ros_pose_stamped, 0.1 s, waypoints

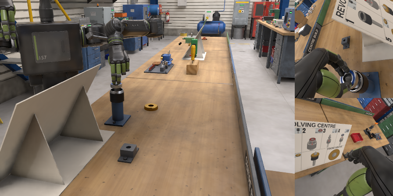R 456 -150 374, 0 0 -100, 100 0 0, 96, tips 15 -12 123, 21 106 124, 4 106 125, -13 107 122, -28 104 102. L 459 195 177, 1 0 -100, -98 19 -1, 16, tips 15 -32 123, 24 -64 125, 6 -63 125, -10 -40 66, -21 -39 59. Base. Camera 1458 -117 466, -86 39 -33, 41 91 -1
right_pose: {position: {x: 0.4558, y: -0.1505, z: 0.3739}, orientation: {x: -0.707, y: -0.707, z: 0.001, w: 0.001}}
right_gripper: {position: 0.0960}
right_thumb: {thumb_x: 0.0150, thumb_y: -0.0120, thumb_z: 0.1231}
right_index: {index_x: 0.0211, index_y: 0.1056, index_z: 0.1242}
right_middle: {middle_x: 0.0039, middle_y: 0.1063, middle_z: 0.1253}
right_ring: {ring_x: -0.0125, ring_y: 0.1067, ring_z: 0.1216}
right_little: {little_x: -0.0281, little_y: 0.1044, little_z: 0.1022}
left_pose: {position: {x: 0.4594, y: 0.1954, z: 0.1770}, orientation: {x: -0.635, y: 0.773, z: -0.002, w: 0.006}}
left_gripper: {position: 0.0162}
left_thumb: {thumb_x: 0.0152, thumb_y: -0.0323, thumb_z: 0.1232}
left_index: {index_x: 0.0237, index_y: -0.0635, index_z: 0.1245}
left_middle: {middle_x: 0.0061, middle_y: -0.0635, middle_z: 0.1246}
left_ring: {ring_x: -0.0098, ring_y: -0.0402, ring_z: 0.0656}
left_little: {little_x: -0.0212, little_y: -0.0391, little_z: 0.0590}
base: {forward: 0.0000, left: 0.0000, turn_left: 0.000}

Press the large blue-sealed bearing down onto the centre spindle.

right_pose: {position: {x: 0.4563, y: -0.1507, z: 0.3735}, orientation: {x: -0.707, y: -0.707, z: 0.000, w: 0.001}}
left_pose: {position: {x: 0.4597, y: 0.1948, z: 0.1691}, orientation: {x: -0.635, y: 0.772, z: -0.015, w: 0.012}}
left_gripper: {position: 0.0235}
left_thumb: {thumb_x: 0.0148, thumb_y: -0.0282, thumb_z: 0.1240}
left_index: {index_x: 0.0241, index_y: -0.0654, index_z: 0.1249}
left_middle: {middle_x: 0.0060, middle_y: -0.0666, middle_z: 0.1255}
left_ring: {ring_x: -0.0099, ring_y: -0.0401, ring_z: 0.0661}
left_little: {little_x: -0.0211, little_y: -0.0389, little_z: 0.0592}
base: {forward: -0.0002, left: 0.0006, turn_left: -0.001}
